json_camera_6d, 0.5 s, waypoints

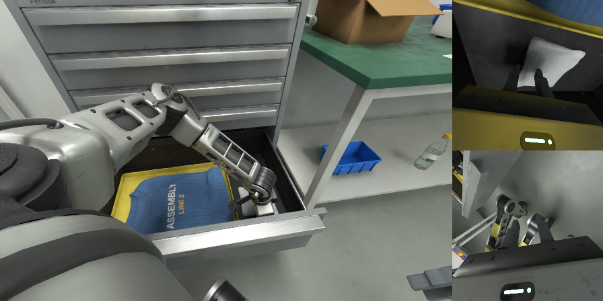R 338 232 332, -58 58 57, 80 56 24, 35. L 116 198 661, 13 57 81, -17 -79 59, 30. Base. Head 40 42. Camera 619, 0 -74 -67
{"right": {"position": [0.338, 0.232, 0.332], "rotation": [0.180, -0.594, 0.784, 0.796, 0.557, 0.239], "gripper": 0.035}, "left": {"position": [0.116, 0.198, 0.661], "rotation": [-0.978, 0.210, 0.009, -0.165, -0.793, 0.587], "gripper": 0.030}, "base": [0.000, 0.000, 0.000], "head": [0.697, 0.733]}

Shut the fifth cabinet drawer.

{"right": {"position": [0.338, 0.232, 0.332], "rotation": [0.180, -0.594, 0.784, 0.796, 0.557, 0.239], "gripper": 0.035}, "left": {"position": [0.116, 0.176, 0.636], "rotation": [-0.978, 0.209, 0.007, -0.165, -0.792, 0.587], "gripper": 0.030}, "base": [0.000, 0.000, 0.000], "head": [0.696, 0.733]}
